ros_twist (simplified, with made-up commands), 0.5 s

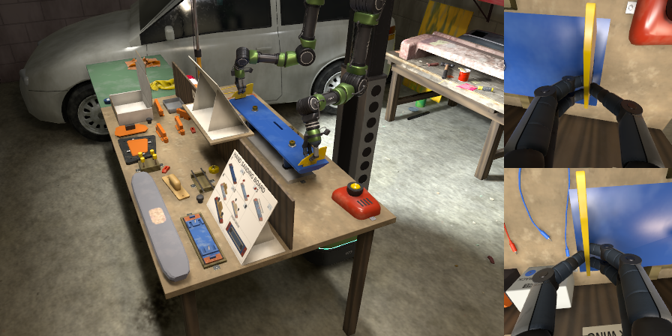R 431 -400 162, -3 5 -100, -3 100 5, 0, tips 0 -10 145, 12 7 145, -12 6 146. L 430 400 155, -2 -13 -99, 1 99 -13, 0, tips 0 8 144, 12 -8 146, -12 -8 146. Base. Camera 1310 1788 1154, -33 -77 -54, -91 40 -1

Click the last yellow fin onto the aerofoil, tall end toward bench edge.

right_twist: {linear: {x: -0.001, y: 0.001, z: -0.012}, angular: {x: 0.00, y: 0.00, z: 0.00}}
right_gripper: {position: 0.000}
right_thumb: {thumb_x: 0.000, thumb_y: 0.000, thumb_z: 0.000}
right_index: {index_x: 0.000, index_y: 0.000, index_z: 0.000}
right_middle: {middle_x: 0.000, middle_y: 0.000, middle_z: 0.000}
left_twist: {linear: {x: 0.000, y: 0.000, z: 0.000}, angular: {x: 0.00, y: 0.00, z: 0.00}}
left_gripper: {position: 0.000}
left_thumb: {thumb_x: 0.000, thumb_y: 0.000, thumb_z: 0.000}
left_index: {index_x: 0.000, index_y: 0.000, index_z: 0.000}
left_middle: {middle_x: 0.000, middle_y: 0.002, middle_z: -0.002}
cmd_vel: {linear: {x: 0.000, y: 0.000}, angular: {z: 0.000}}
